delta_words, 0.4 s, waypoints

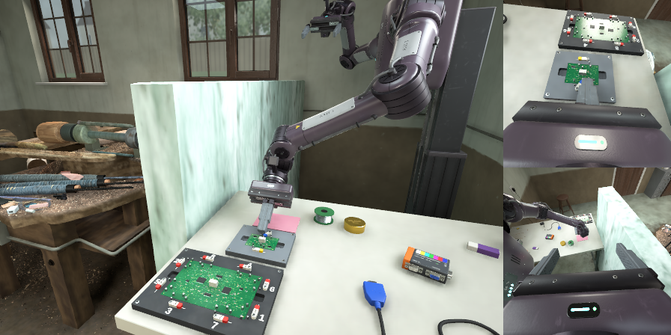R 258 -165 1119, -42 49 -76, -88 -2 48, 110. L 26 347 572, -26 59 -76, -94 0 33, 0. Camera 375, 0 32 95, 100 0 0

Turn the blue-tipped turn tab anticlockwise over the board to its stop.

R near 1 tipaway 0 L right 7 near 4 tipaway 0
